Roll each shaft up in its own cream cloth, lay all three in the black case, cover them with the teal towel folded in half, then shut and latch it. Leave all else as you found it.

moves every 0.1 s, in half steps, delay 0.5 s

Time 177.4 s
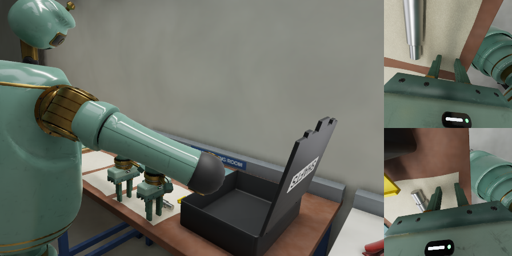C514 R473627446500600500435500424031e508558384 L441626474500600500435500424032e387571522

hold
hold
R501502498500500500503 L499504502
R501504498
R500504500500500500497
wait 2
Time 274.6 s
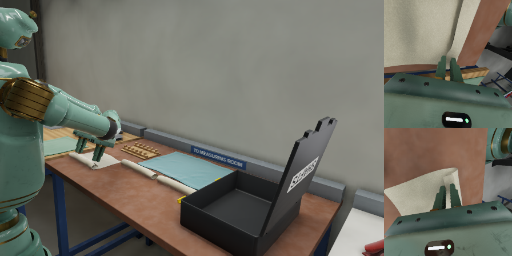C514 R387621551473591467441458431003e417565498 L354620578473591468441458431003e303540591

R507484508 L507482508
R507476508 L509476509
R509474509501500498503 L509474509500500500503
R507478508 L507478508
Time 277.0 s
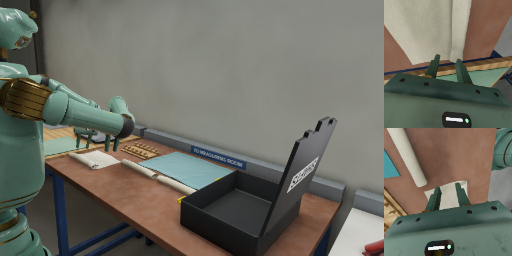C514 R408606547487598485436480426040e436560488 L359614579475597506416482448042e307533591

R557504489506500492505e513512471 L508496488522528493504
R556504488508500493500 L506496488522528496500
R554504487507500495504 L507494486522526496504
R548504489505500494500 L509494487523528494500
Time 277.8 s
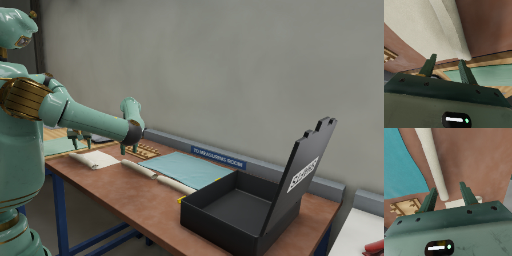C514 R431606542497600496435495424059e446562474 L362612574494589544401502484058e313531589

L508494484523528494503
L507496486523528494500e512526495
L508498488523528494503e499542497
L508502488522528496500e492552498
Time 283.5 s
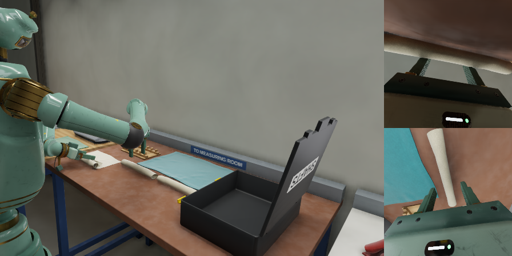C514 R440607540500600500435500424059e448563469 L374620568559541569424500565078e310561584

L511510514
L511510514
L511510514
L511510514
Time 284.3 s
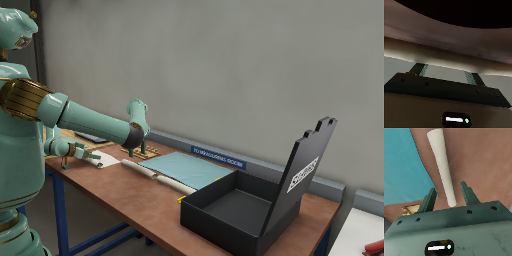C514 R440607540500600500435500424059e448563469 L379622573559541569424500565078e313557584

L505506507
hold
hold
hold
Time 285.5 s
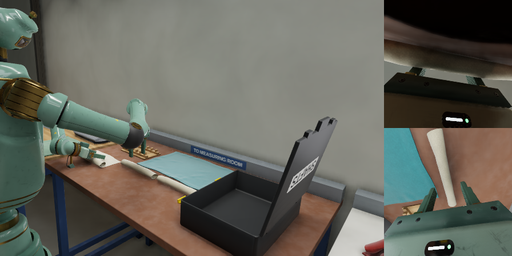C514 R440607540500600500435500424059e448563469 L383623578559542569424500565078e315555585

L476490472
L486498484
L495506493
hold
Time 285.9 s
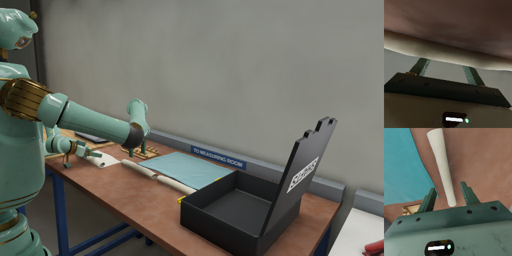C514 R440607540500600500435500424059e448563469 L379619574559542569424500565078e309559585

hold
L498500499
hold
hold
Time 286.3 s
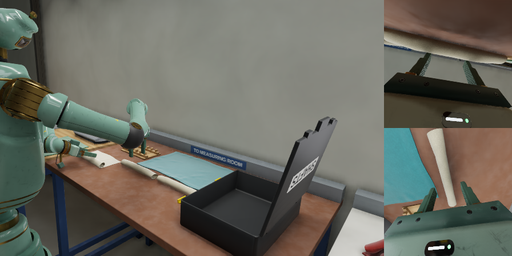C514 R440607540500600500435500424059e449563469 L375617569559541569424500565078e305563584

L498502499
hold
hold
L498504499
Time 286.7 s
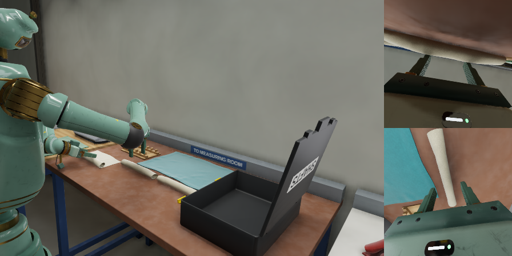C514 R440607540500600500435500424059e448563469 L375618569559541569424500565078e305563584

L501504503
L505506507
L510508512
L514510516
L515512519
L515514519
L513512518
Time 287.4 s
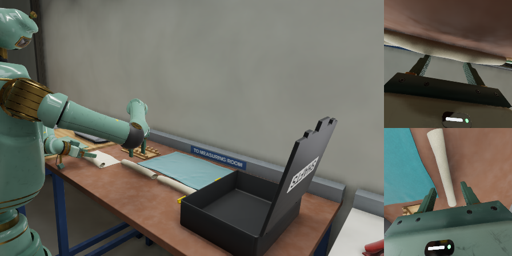C514 R440607540500600500435500424059e448563469 L375618569559540570424500565078e305563584

L513514518
L515514519
L515514519
L513512518
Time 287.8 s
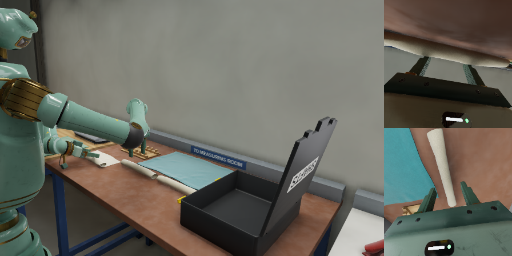C514 R440607540500600500435500424059e448563469 L378619572560540570424500565078e306562584

L512512520
L514512521
L515512519
L513514518
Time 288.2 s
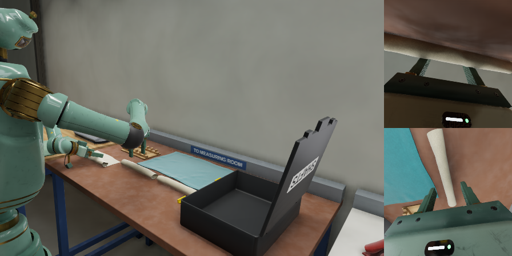C514 R440607540500600500435500424059e448563469 L382620576559540570424500565078e308560585

L513512518
L512514520
L514514521
L510512516
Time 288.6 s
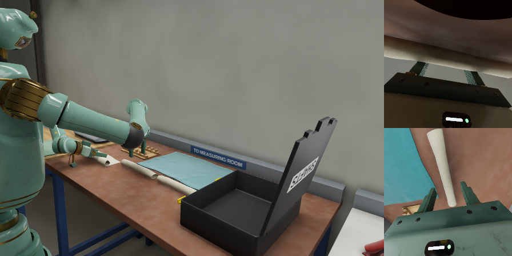C514 R440607540500600500435500424059e448563469 L385621581559540570424500565078e310558585

L506510510
hold
hold
L497506501
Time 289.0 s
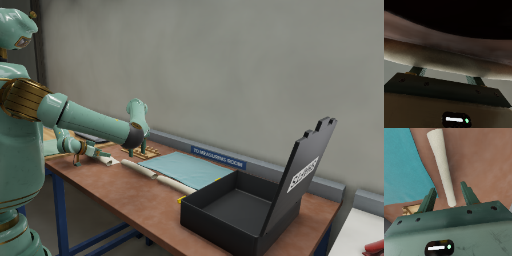C514 R440607540500600500435500424059e448563469 L389622584559541569424500565078e312557585

hold
L500500500500500500500
L500498500
L497496501
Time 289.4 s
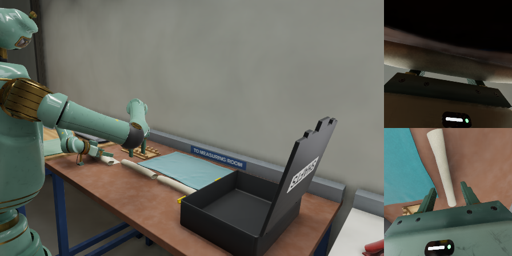C514 R440607540500600500435500424059e448563469 L391623587559541569424500565078e313556585

L492490494
L486484484
L476478472
L469476464
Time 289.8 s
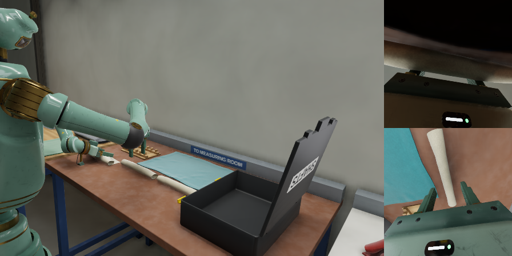C514 R440607540500600500435500424059e448563469 L391623587559542569424500565078e313556585

L471482465
L478490473
L486500484
L493506492
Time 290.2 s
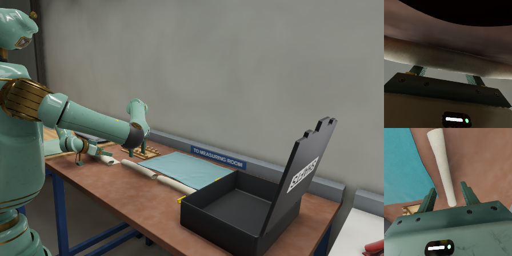C514 R440607540500600500435500424059e448563469 L389621586559541569424500565078e312556585

hold
hold
hold
L500502500
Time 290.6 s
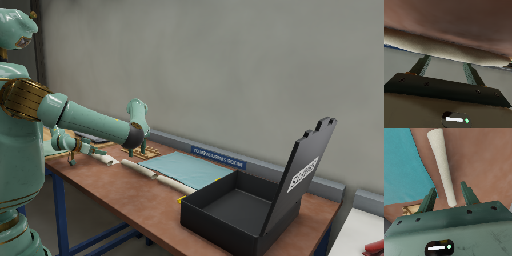C514 R440607540500600500435500424059e448563469 L384618579559541569424500565078e308558586

hold
L499502497
hold
L500504500500500500500
L503504504
L507506508
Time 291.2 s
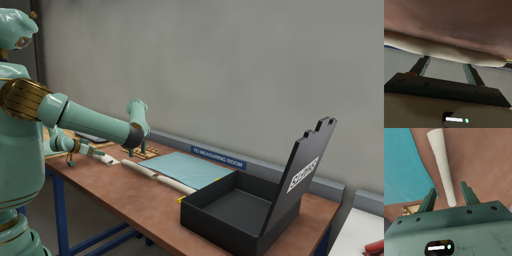C514 R440607540500600500435500424059e448563469 L383618578559541569424500565078e307559585

L512508515
L513510518
L513512518
L512512515
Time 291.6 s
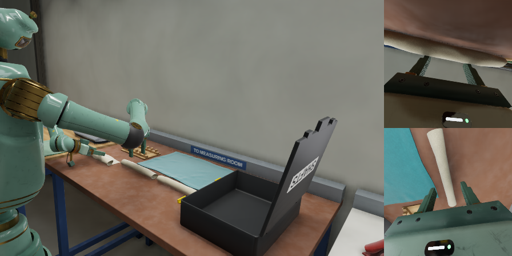C514 R440607540500600500435500424059e448563469 L383618578559540570424500565078e307559585

L512514515
L513514518
L513514518
L511512517
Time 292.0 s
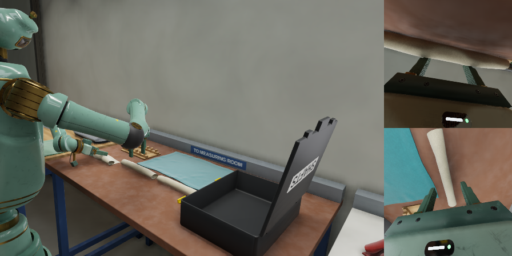C514 R440607540500600500435500424059e448563469 L386619581559540570424500565078e309558585

L511512517
L513512518
L513512518
L511512517
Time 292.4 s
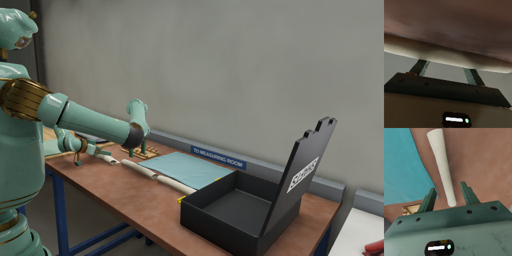C514 R440607540500600500435500424059e448563469 L389620585559540570424500565078e311557585

L511512517
L513512518
L513512518
L514514521
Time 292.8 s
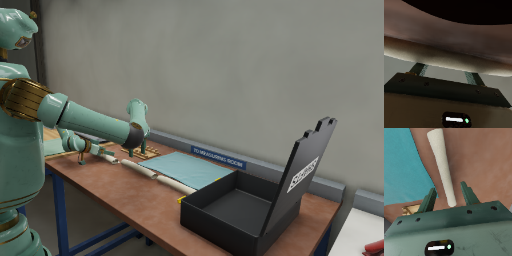C514 R440607540500600500435500424059e448563469 L392621589559541570424500565078e312556585

L512514520
L510512516
L507510513
L504510509
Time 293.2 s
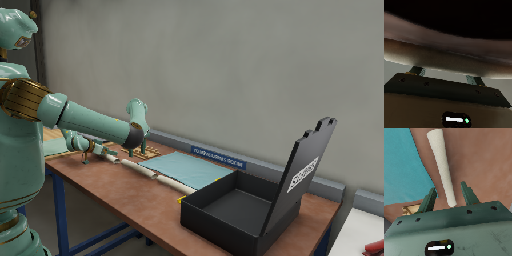C514 R440607540500600500435500424059e448563469 L395622592559541569424500565078e314555585

hold
hold
L496506498
hold
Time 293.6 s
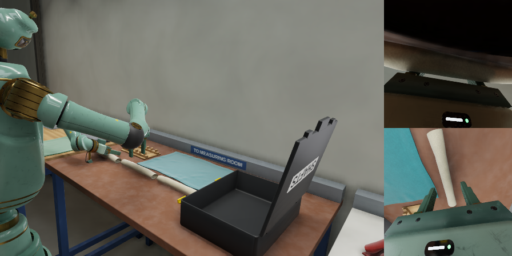C514 R440607540500600500435500424059e448563469 L398623596559541569424500565078e316555585

L500500500
hold
L499500502
L499494502
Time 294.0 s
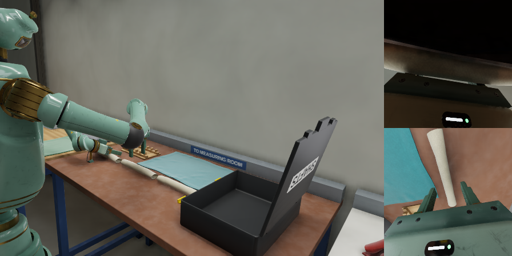C514 R440607540500600500435500424059e448563469 L399624597559541569424500565078e317555584

L499486502501500498500
L500476500
L497470496
L493466492
L489470490498496499497
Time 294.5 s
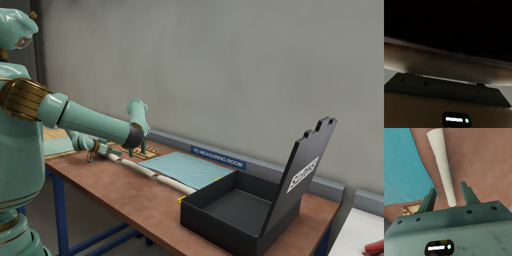C514 R440607540500600500435500424059e448563469 L399624597559541569424500565078e317554584

L489474490494492499500
L491480491488486498500
L492488494483480498500
L491496495480476499500
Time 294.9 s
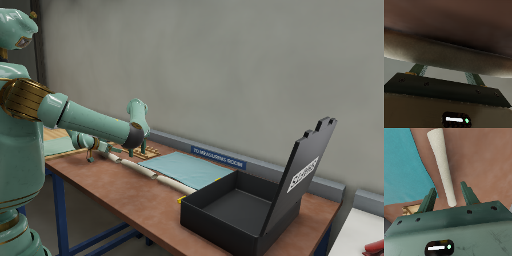C514 R440607540500600500435500424059e448563469 L399619597559541569424500565078e315552585

L491500495479476498500
L492502494477474497496e508500497
L492502494476474499500
L492500494476474499500
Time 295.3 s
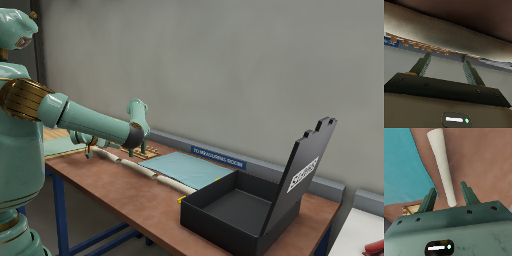C514 R440607540500600500435500424059e448563469 L397614595556544570421504561078e313550587

L491502495476474499500
L491502495477474497500
L492500494477474497500
L493500492476474499497
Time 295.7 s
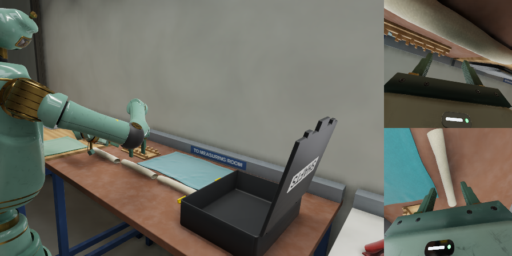C514 R440607540500600500435500424059e448563469 L395614594544554572411514544071e314551586

L493500492476474499500
L493500492476474499500
L492500494477474497500
L493500492477474497500
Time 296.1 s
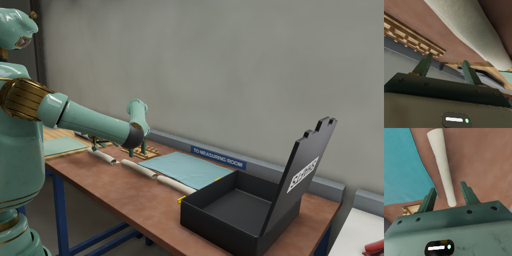C514 R440607540500600500435500424059e448563469 L393614593531566568405521524071e315552586

L493500492476474499500
L493500492476474499497
L493500492477474497500
L493500492477474497500
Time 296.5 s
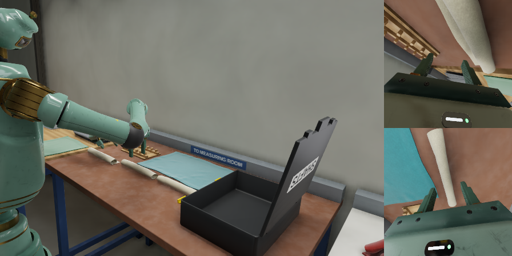C514 R440607540500600500435500424059e448563469 L392614592520577560403524501068e317551585

L494498490476474499500
L494498490476474499500
L494498490476474499500
L494500490476474499497
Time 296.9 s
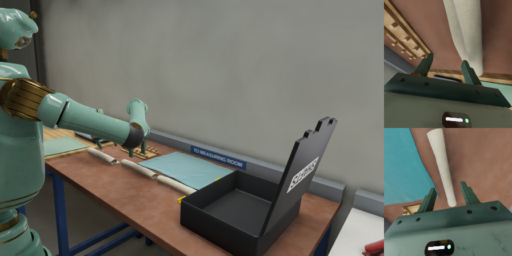C514 R440607540500600500435500424059e448563469 L391615590511587549405524479065e317551585

L495498488477474497500
L495498488477474497500
L496498491477474497500
L496498491477476497500
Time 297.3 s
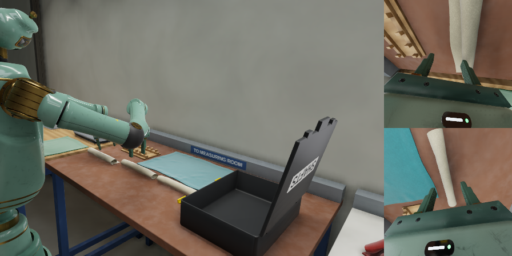C514 R440607540500600500435500424059e448563469 L389615588504594534412520457065e317550586

L496498491480478499500
L497498492485484499497
L498498495489490499497
L499498497494494499500
